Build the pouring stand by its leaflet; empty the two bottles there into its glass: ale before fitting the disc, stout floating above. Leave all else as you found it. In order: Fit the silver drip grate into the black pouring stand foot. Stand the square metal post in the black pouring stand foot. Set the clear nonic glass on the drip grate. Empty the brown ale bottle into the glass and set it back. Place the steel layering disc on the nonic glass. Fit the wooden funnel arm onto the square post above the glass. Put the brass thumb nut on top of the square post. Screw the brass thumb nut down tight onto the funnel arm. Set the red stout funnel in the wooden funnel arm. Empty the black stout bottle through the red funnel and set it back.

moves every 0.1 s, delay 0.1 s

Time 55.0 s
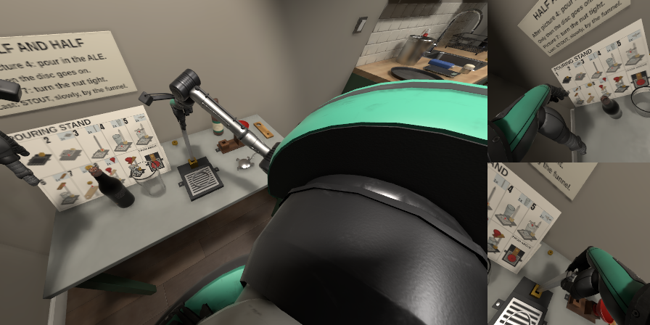C549 R445594379496600503449495586002t515534624i516558625m507545562r490543556l478542551e529584323 L380573307499600500576501436096t515512623i521394624m504394625r487393622l472396602e409570220 E450547

hold
R500498500
hold
hold
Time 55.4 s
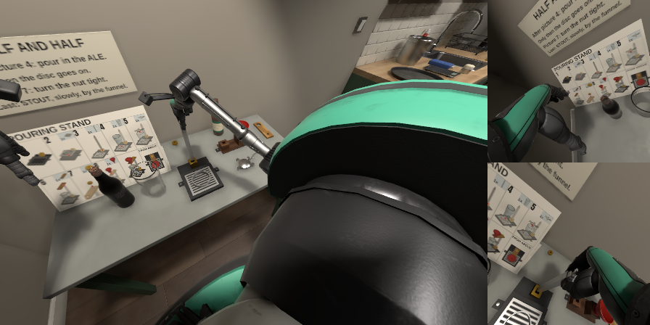C549 R445594380496600503449495586002t515534624i516558625m507545562r490543556l478542551e529584323 L380573307499600500576501436096t515512623i521394624m504394625r487393622l472396602e409570220 E450547

hold
R500499499499500500500
R500498499498501499500
R500498500497501499500
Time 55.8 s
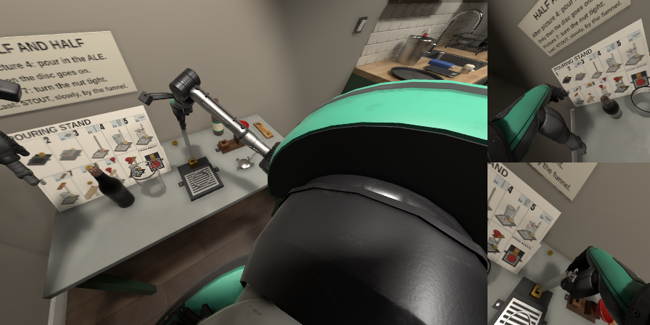C549 R445594379496600503449496586003t515534624i516558625m507545562r490543556l478542551e529584323 L380573307499600500576501436096t515512623i521394624m504394625r487393622l472396602e409570220 E450547

R500501500
R500504500
R501505499
R501505499
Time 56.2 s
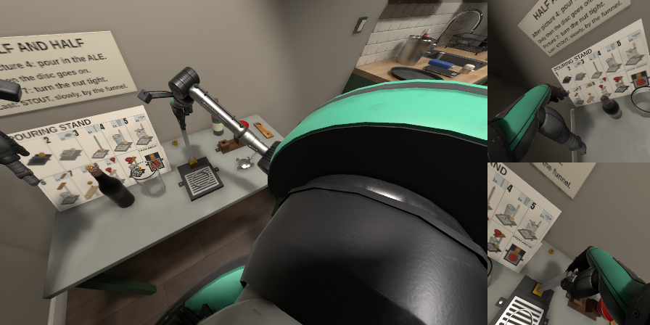C549 R445594379497600500449498586002t515534624i516558625m507545562r490543556l478542551e528584324 L380573307499600500576501436096t515512623i521394624m504394625r487393622l472396602e409570220 E450547

R501505500
R500505500
R500505500
R500505499
